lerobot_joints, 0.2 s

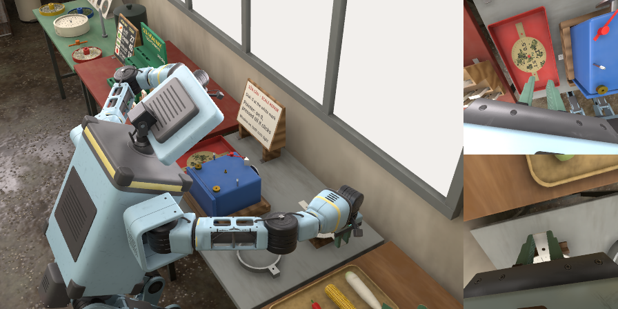R joints 121 36 -103 51 -81 79 -75, 661 -376 58, 0 1 -100, -100 1 0, 25. L joints 137 57 -89 113 -77 99 -151, 460 274 231, 1 0 -100, -48 -88 -1, 24. Torso joints 353. Base. Camera -245 -1228 1397, 38 68 -62, 86 -50 -2
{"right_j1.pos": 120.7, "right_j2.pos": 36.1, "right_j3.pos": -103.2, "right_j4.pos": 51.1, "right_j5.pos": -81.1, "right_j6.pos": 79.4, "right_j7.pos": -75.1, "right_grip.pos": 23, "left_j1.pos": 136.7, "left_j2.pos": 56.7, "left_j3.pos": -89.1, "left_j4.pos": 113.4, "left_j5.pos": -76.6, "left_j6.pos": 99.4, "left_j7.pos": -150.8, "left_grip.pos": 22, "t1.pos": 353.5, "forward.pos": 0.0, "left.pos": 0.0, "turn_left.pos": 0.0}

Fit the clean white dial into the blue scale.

{"right_j1.pos": 120.8, "right_j2.pos": 36.1, "right_j3.pos": -103.2, "right_j4.pos": 51.2, "right_j5.pos": -81.0, "right_j6.pos": 79.4, "right_j7.pos": -75.1, "right_grip.pos": 16, "left_j1.pos": 136.4, "left_j2.pos": 55.4, "left_j3.pos": -87.0, "left_j4.pos": 111.4, "left_j5.pos": -76.2, "left_j6.pos": 101.0, "left_j7.pos": -165.5, "left_grip.pos": 22, "t1.pos": 353.4, "forward.pos": 0.0, "left.pos": 0.0, "turn_left.pos": 0.0}
